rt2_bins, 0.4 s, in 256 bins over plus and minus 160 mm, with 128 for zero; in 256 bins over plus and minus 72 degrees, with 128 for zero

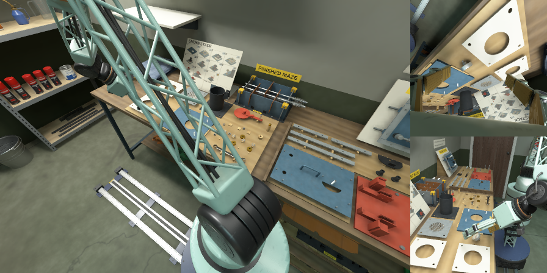R 720 -361 99, -25 -59 -77, 70 -66 28, 164. Base. Camera 23 144 678, 37 -56 -74, -83 -55 0

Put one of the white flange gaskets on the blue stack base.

0 154 125 124 152 111 97 0 128 128 128
